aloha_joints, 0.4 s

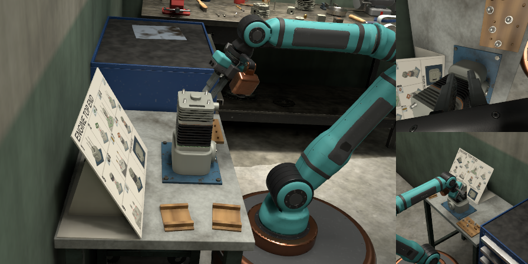R joints 1 -39 128 1 61 -105, 378 -5 190, 49 0 -87, -84 -24 -48, 19. Camera 665 1305 728, -17 -88 -45, -98 15 9
[0.022, -0.681, 2.236, 0.009, 1.072, -1.840, 0.18]

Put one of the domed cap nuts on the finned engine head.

[0.119, -0.538, 2.286, 0.005, 1.289, -2.113, 0.18]
